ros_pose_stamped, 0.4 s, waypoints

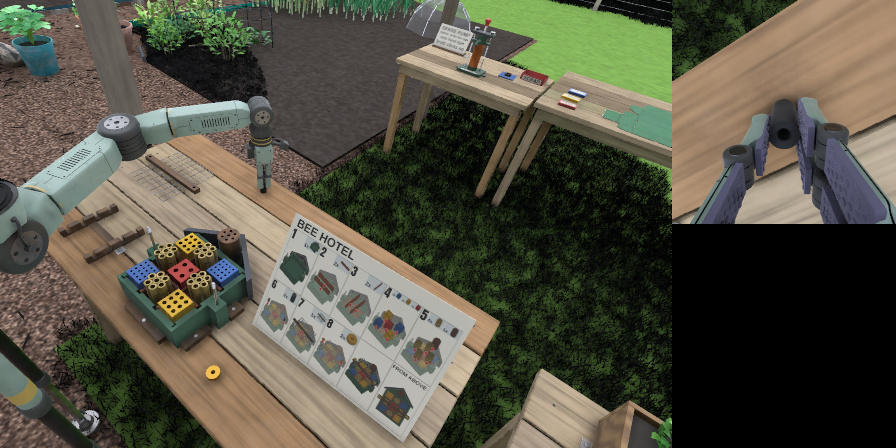R 885 -17 49, 1 0 -100, -49 -87 0, 20. Base. Camera 207 -786 821, 61 41 -68, 63 -77 10
pose: {position: {x: 0.8845, y: -0.0166, z: 0.0485}, orientation: {x: -0.967, y: 0.256, z: -0.002, w: 0.001}}
gripper: {position: 0.0199}
base: {forward: 0.0000, left: 0.0000, turn_left: 0.000}

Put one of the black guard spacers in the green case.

pose: {position: {x: 0.8760, y: -0.0174, z: 0.0898}, orientation: {x: -0.963, y: 0.268, z: 0.002, w: 0.001}}
gripper: {position: 0.0160}
